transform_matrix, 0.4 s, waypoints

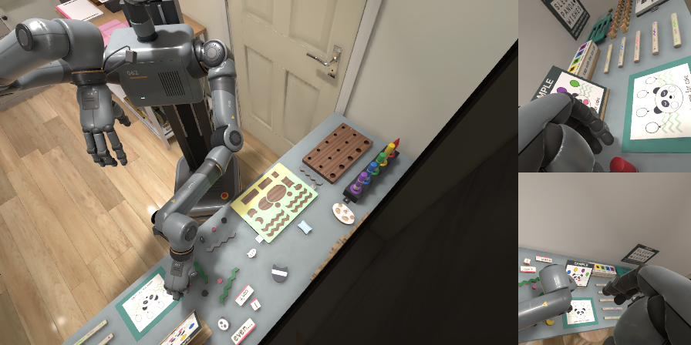R 498 2 461, 0 0 -100, 100 0 0, 96, tips 17 -13 122, 29 106 123, 6 107 125, -18 107 121. L 757 58 73, 1 0 -100, -96 29 -1, 30, tips 16 -23 123, 26 -70 125, 6 -70 125, -13 -40 66. Base. Camera 935 311 967, -53 2 -85, 8 100 -3
right matrix: 0.000 1.000 -0.001 0.498 1.000 0.000 0.000 0.002 0.000 -0.001 -1.000 0.461; gripper: 0.096; thumb: 0.017 -0.013 0.122; index: 0.029 0.106 0.123; middle: 0.006 0.107 0.125; ring: -0.018 0.107 0.121
left matrix: -0.290 -0.957 0.011 0.757 -0.957 0.290 0.002 0.058 -0.005 -0.010 -1.000 0.073; gripper: 0.030; thumb: 0.016 -0.023 0.123; index: 0.026 -0.070 0.125; middle: 0.006 -0.070 0.125; ring: -0.013 -0.040 0.066
base: 0.000 0.000 0.000

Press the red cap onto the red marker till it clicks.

right matrix: 0.000 1.000 0.000 0.498 1.000 0.000 0.000 0.002 0.000 0.000 -1.000 0.461
left matrix: -0.289 -0.957 0.011 0.758 -0.957 0.289 0.001 0.059 -0.004 -0.010 -1.000 0.050; gripper: 0.022; thumb: 0.017 -0.028 0.123; index: 0.026 -0.065 0.125; middle: 0.006 -0.064 0.125; ring: -0.013 -0.040 0.067
